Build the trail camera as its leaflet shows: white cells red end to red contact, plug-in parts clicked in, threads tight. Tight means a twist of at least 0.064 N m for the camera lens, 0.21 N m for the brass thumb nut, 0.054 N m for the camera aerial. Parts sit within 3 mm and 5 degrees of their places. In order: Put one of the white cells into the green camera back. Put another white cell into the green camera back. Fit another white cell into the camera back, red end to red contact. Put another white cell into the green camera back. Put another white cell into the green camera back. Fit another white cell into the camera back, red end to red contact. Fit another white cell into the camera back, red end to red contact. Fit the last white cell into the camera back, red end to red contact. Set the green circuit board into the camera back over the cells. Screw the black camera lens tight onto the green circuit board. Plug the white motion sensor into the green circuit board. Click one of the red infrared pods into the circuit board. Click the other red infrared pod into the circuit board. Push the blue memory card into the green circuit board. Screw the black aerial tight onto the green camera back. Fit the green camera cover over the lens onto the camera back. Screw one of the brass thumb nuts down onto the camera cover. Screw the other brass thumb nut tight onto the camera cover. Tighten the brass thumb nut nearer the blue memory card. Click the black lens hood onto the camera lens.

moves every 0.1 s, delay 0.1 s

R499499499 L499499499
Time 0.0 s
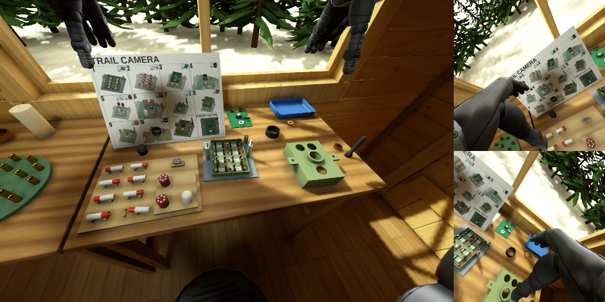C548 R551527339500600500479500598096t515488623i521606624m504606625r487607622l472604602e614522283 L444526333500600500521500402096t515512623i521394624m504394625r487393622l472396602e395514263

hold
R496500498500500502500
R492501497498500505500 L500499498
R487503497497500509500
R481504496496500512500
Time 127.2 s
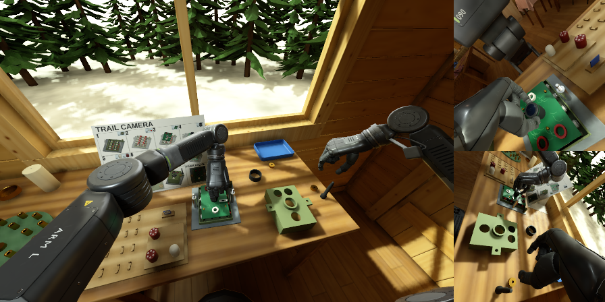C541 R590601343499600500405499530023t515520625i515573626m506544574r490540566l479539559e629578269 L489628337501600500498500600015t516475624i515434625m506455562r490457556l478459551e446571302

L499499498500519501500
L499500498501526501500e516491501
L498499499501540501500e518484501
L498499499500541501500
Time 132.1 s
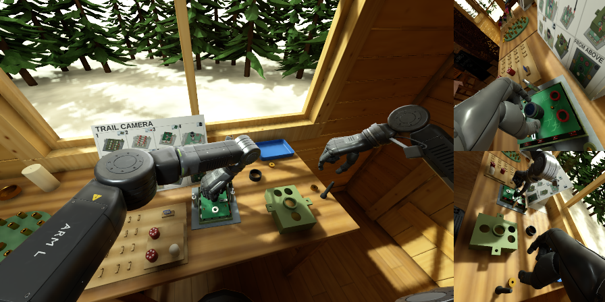C541 R590601343499600500405499530023t515520625i515573626m506544574r490540566l479539559e629577269 L489628337500600500595500533025t515481624i515425625m506457574r490460566l478461560e451565302

L499499499500501500500t500496500i500505500
Lt500497500i500505500
Lt500497500i500505500
Lt500497500i500499500
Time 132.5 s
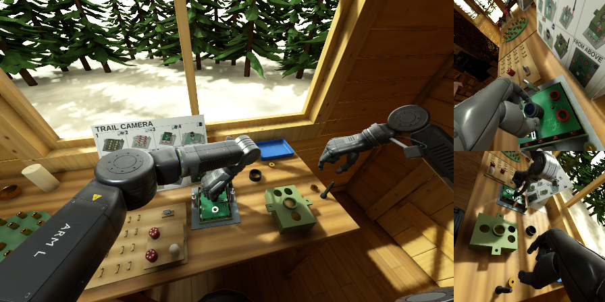C541 R590601343499600500405499530023t515520625i515573626m506544574r490540566l479539559e629577269 L489628337500600500595500532018t515477624i515430626m506457574r490460566l478461560e451565302

Lt500497501i500499500
Lt500499500i500505499
L499499499500503500500t500495498i501510498m500500498r500500498l501500499
L499499499500516500500t501491497i502513497m500500497r500500497l501500497
L499499499500530500500t501490497i502513497m500500497r500500497e486500500
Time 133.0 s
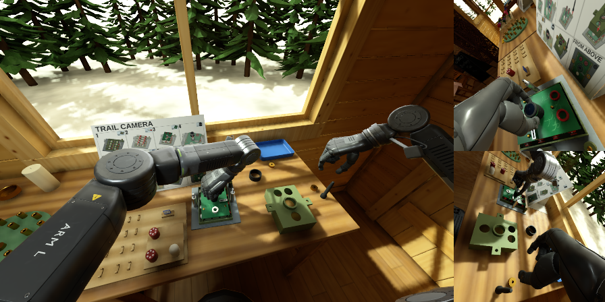C541 R590601343499600500405499530023t515520625i515573626m506544574r490540566l479539559e629577269 L489628337500600499595501530016t515475624i515431625m506457574r490460566l478461559e451565303

L499499499501543499500m500500497r500500497l501500497e478503501
L500499499500551499500m500500497r500500497e471505500
L500499499500556500500t501490498i501511497m500500497r500500497l500500498e465507498
L500499499500557500500m500500497r500500497l500500498
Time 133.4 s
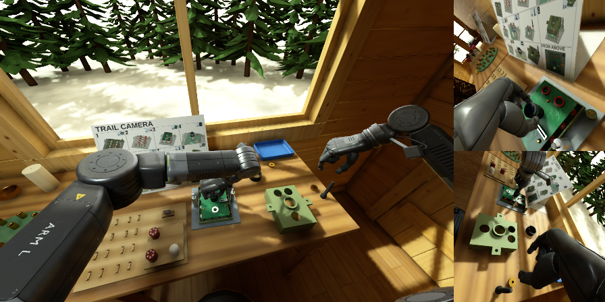C541 R590601343499600500405499530023t515520625i515573626m506544574r490540566l479539559e629578269 L489628337500600500598500482015t515474624i515432625m507457570r490460562l479461556e442565303

L500499499500556500500
L500499499500557500500m500500497r500499497l500499498
L499499499500556499500e454484488
L499499499500556499500
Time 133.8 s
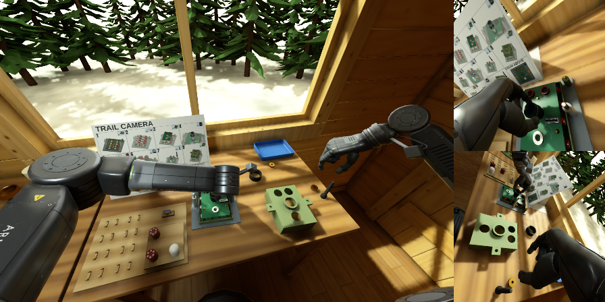C541 R590601343499600500405499530023t515520625i515573626m506544574r490540566l479539559e629577269 L489628337499600500543500410015t515474624i515433625m507456566r490460559l479460553e424562301

L500499499500556499500m500499498r500499499l500499499e458487483
L500499499500555499500
L499499499500548500500
L499500499500540500500m500499499r500499499l500499499e488486493
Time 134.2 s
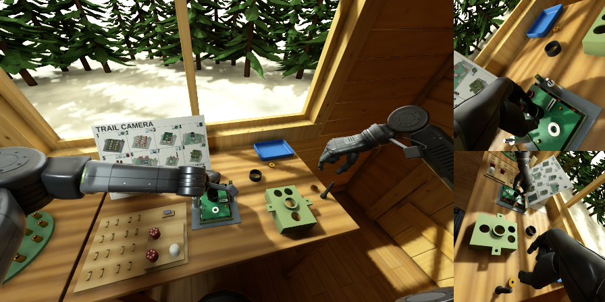C541 R590601344499600500405499530023t515520625i515573626m506544574r490540566l479539559e629578269 L490628337500600500463500407015t515475624i515433625m507456563r490459557l478459552e407557294

L499499500499537499500
L499499500499533499500
L499499500500529499500
L499499500501528500500
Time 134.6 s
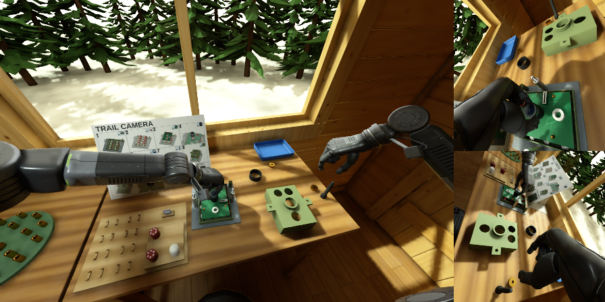C541 R590601343499600500405499530023t515520625i515573626m506544574r490540566l479539559e629578269 L489628337500600499420499440016t515475624i515433625m507455563r490458556l478458551e403551292

L500499500501529500500e498534500
L500499500500534500500e502550500
L499499499500540499500e511552502
L499499499500545499500
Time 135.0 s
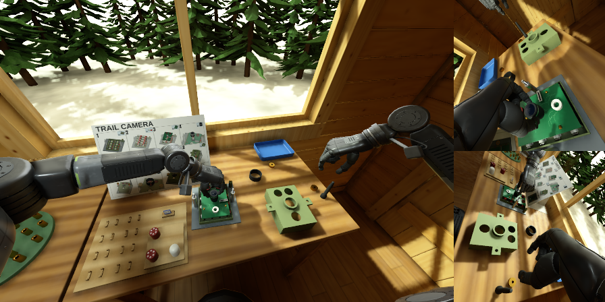C541 R590601344499600500405499530023t515520625i515573626m506544574r490540566l479539559e629578269 L490628338499600500402499479016t516475624i515433625m507455562r490458556l478458551e403564292

L499500499500551500500
L500499499500555500500
L500499499500557500500
L500499499501557500500t499489498r499499500
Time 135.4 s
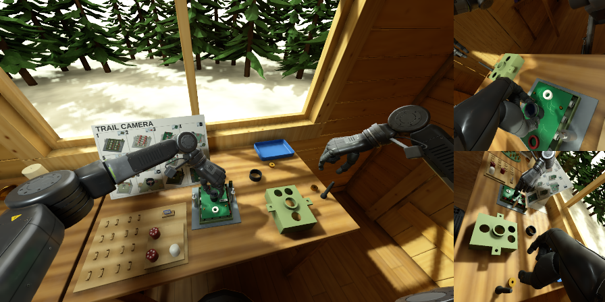C541 R590601343499600500405499530023t515520625i515573626m506544574r490540566l479539559e629578269 L489628337500600499413501549016t516475624i515433625m507455562r490458556l478458551e417574297

L499499500501557501500
L499499499501557501500e564486509
L500499499501558501500
L500499500501558501500
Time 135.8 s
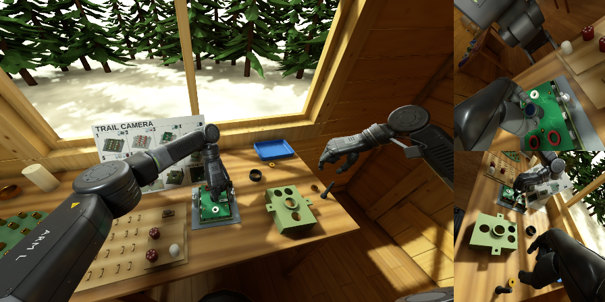C541 R590601343499600500405499530023t515520625i515573626m506544574r490540566l479539559e629577268 L489628337501600499477501597016t515475624i515433625m507455562r490457556l478458551e442571302

L500499500501556501500t499491498e534485498
L499499499502547501500
L499499499502527502500
hold
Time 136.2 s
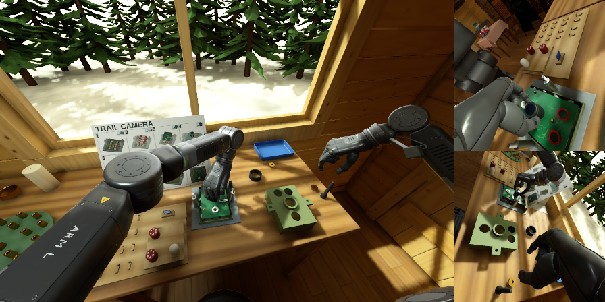C541 R590601343499600500405499530023t515520625i515573626m506544574r490540566l479539559e629577268 L489628337501600499552500585016t516474624i515433625m507455562r490457556l478458551e455566302

L500499501501502501500
hold
L499499500
hold
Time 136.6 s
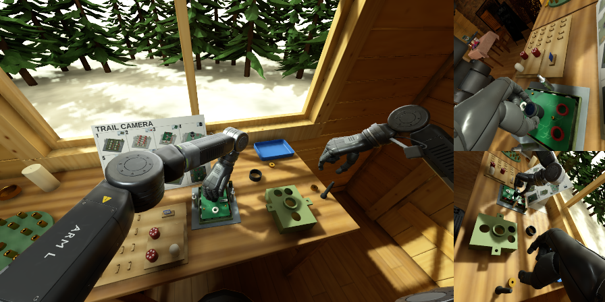C541 R590601343499600500405499530023t515520625i515573626m506544574r490540566l479539559e629577269 L489628337500600499559501581015t515474624i515432625m507455562r490457556l478458551e456566302

hold
Lt499494499i501507499
L499499500501497501500t500499500i500501500
L499499500501486501500t500501500i500499500
L499499500501472500500t500502500i500499500
